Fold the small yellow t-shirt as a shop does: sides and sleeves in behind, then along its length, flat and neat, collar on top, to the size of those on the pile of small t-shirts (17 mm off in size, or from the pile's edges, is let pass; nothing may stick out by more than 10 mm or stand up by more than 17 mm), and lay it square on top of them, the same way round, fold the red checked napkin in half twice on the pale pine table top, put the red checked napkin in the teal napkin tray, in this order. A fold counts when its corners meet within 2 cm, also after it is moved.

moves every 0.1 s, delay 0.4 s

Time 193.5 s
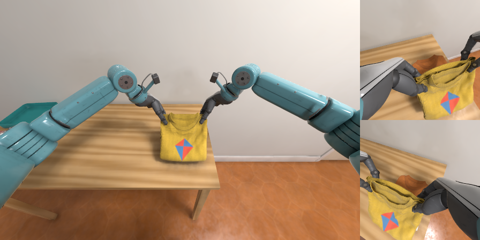C543 R523588348452577458497547588002t515536626i521553626m506554626e598550295 L485588346551577462504453412002t515463625i521447626m506446626e408561296 E500543

R499500488 L499500488 B512500500
R500500489 L499499489 B511500500
R499500490 L499500489 B510499500
R499500491 L499500491 B509499500
R500499492 L500500492 B507500500
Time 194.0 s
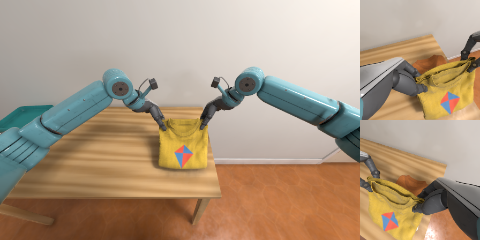C543 R522588340452576458497547588002t515536626i521553626m506554626e602551292 L485588339551577462504453412002t515463625i521447626m506446626e404562293 E500543

R499499493 L499500493 B506500500
R499500495 L499500495 B505500500
R500501497 L500500497 B503499499
R501500498 L500500498 B502499499
hold
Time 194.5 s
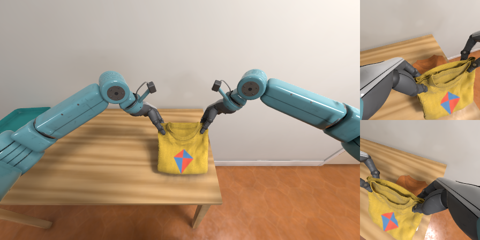C543 R522588336452577458497547588002t515536626i521553626m506554626e604551290 L484588334551577462504453412002t515463625i521447626m506446626e402563292 E500543

hold
hold
hold
R500501505499500500500 L500501505499500500500
R500502510 L500502511
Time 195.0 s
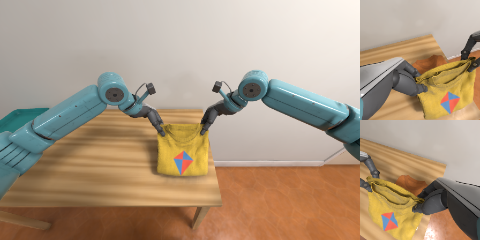C543 R522588335452576457497547588002t515536626i521553626m506554626e605551290 L484588333551577462504453412002t515463625i521447626m506446626e402563291 E500543

R501502513498500500500 L501502514498501500500
R501502513 L501502514
R500502513499501500500 L501502513498500500500
R500503513498501500500 L501503513498500499500
R500507512497500500500 L500507512497500499500
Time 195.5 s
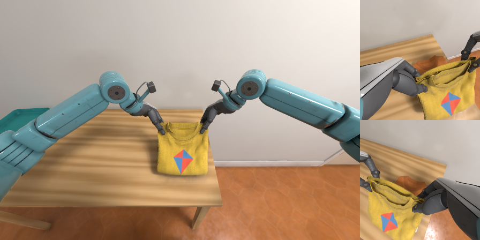C543 R522588338452576456497548587002t515536626i521553626m506554626e603551291 L484589336551576460503452412002t515463625i521447626m506446626e404563292 E500543

R500512512496500500500 L500511512496500500500
R500514511496500499500 L500514511496500500500
R500514511496500499500 L500514511496500500500
R500514510495500500500 L500514510495500500500
R500515510495501500500 L500514510495500500500
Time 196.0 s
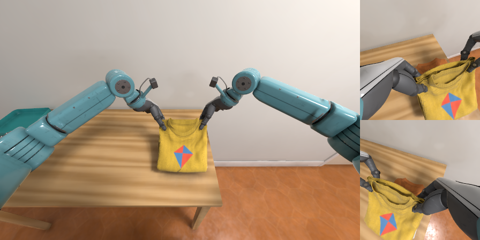C543 R522591344451574453497552585002t515536626i521553626m506554626e598552294 L484592343551574456503447415002t515463625i521447626m506446626e408563295 E500543

R500514509496501500500 L500514509495500500500
R500514507496500500500 L500514507496500500500
R500514505495500500500 L500514505496500500500
R500513505495500499500 L500514505495500500500
R500513505495500499500 L500513505495500500500
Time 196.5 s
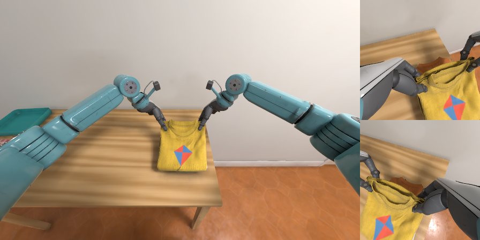C543 R522599350451569447498560580002t515536626i521553626m506554626e591555297 L484599348551569449502440420002t515463625i521447626m506446626e414564297 E500543

R500512505496500500500 L500512505496500500500
R500508503 L500508503
R500503501499500500500 L500503501499499500500
hold
hold
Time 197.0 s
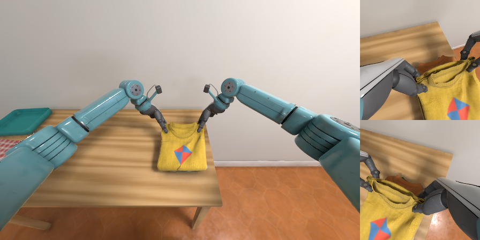C543 R522606352452565441498566575002t515536626i521553626m506554626e585557299 L485606351551565444502434425002t515463625i521447626m506446626e419565298 E500543

hold
hold
hold
hold
hold
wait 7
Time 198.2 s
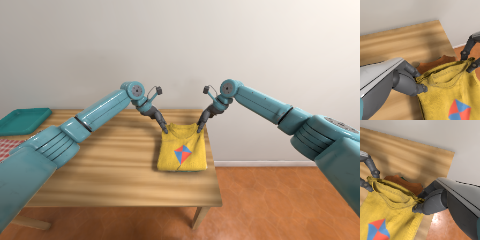C543 R522606352452564441498567574002t515536626i521553626m506554626e584558300 L485606351552565444503433426002t514463625i521447626m506446626e420566298 E500543

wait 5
R500501503499499500500 L500502502499500500500
R501503506 L500503504498499500500
R501504508498498500500 L501504505498499500500
R501504508 L501504504498499500500
R500503507499498500500 L500504504498499500500
R500503506498498500500 L500504504498499500500
R500504505 L501504504499499500500
R500506503499500499500 L500505503499499500500
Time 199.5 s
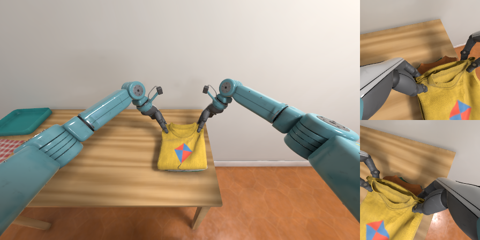C543 R522608355453563438496568573002t515536626i521553626m506554626e579557301 L485608353553563443504431427002t514463625i521447626m506446626e422565299 E500543

R501506502499500499500 L500506502
R501506501498500500500 L500506502498500500500
R500506501498500500500 L500507502
R500506502 L500506501498500500500
R500504501499500500500 L500504501
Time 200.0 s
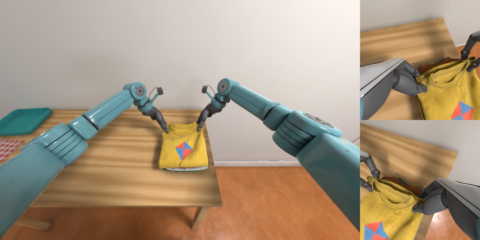C543 R522610357454562436495570571002t515536626i521553626m506554626e572557303 L485610354554562442505430429002t514463625i521447626m506446626e425565300 E500543

hold
hold
hold
hold
hold
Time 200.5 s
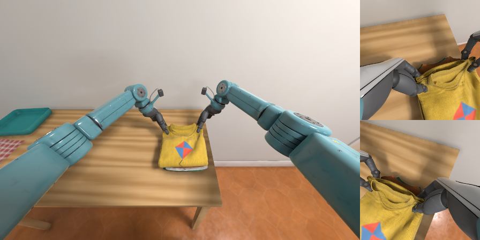C543 R522612357454560434495572569002t515536626i521553626m506554626e568557303 L485612355554560441505428431002t514463625i521447626m506446626e428565301 E500543

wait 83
R500500501t505539480i498478488m499487492 Lt505463482i498522489m499513493
Rt502520491i499492495m499498496 L500499500t503482492i499508495m498503496
R499499501t501499498i500509500m499509499 Lt501502498i500492499m498492498
Rt501492499i500512500m501511500 L500498500t501509499i500488499m498489499
R500499500t501490499i500512500m501511500 Lt501511500i500488500m499489500
R500499500t500491500m501508500 Lt500510500m499492500
R500499501500500499500t500497500i500502500m500506500 L500499500500500499500t500503500i500498500m500497500
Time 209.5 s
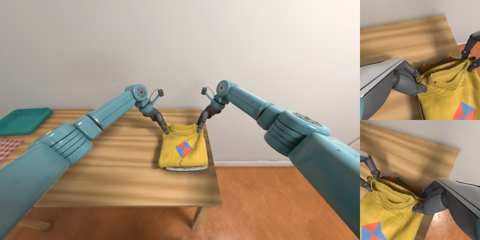C543 R522612357454560434495572569003t514536625i521554625m503555625e568557303 L485612355554560441505428431003t514463625i521445626m505445626e428565301 E500543

R499499501i500499500 Li500501500
Rt500501500 L500499500t500498501m500501501
Rm500500501
Rm500499500 Lt500499500m500501500
hold
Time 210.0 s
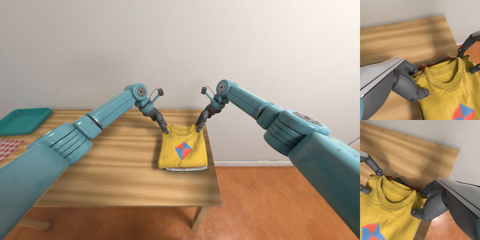C543 R522612358455560434496572569025t515527624i521567625m505568625e567556303 L485611355554560441504428431026t515473624i521433625m504433625e427565301 E500543

Rm500498500
hold
Rm500498500
hold
R501500501501500500500 L500500502501500500500
R501499503502500501500 L499500504503500500500
R501499504503500501500 L498500505504500501500
R501500505504500501500 L498500505504500501500
R502500505504500500500 L498500505504500500500
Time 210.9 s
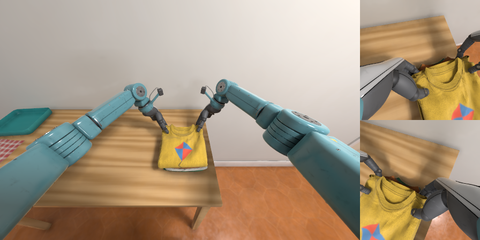C543 R522611358455561435496572569023t515528624i521566625m504565625e567556303 L485611355554560441504428431023t515472624i521434625m504434625e427565301 E500543

R502500505504500500500 L498500505504500500500
R502499505503500500500 L498500505503500501500t500498500i500501500
R502500505503500501500 L498499505503500501500t500494498i500504499m500502499
R502499505504500501500 L498499505504500500500t501490497i500506498m500503499
R502499505505501500500 L498499505506500500500t501493498i500504499
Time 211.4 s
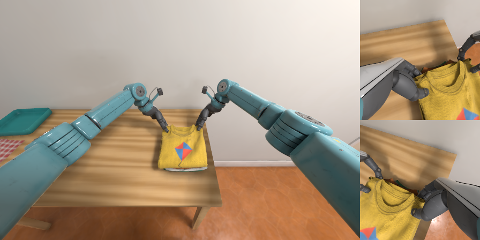C543 R523611360454564438495567574023t515528624i521566625m504565625e569556303 L484611358554564445504433426023t515472624i521434625m504434625e426565300 E500543

R501499505506500500500 L498499505506500500500
R502499505506500501500 L498499505506499500500t500499500
R502499505506500501500 L497500505506499500500t500501501
R502499506506500500500 L497499505506500501500t499502501i500499501m500500501
R502499506506500500500 L498499505506500501500t499503501i500498501
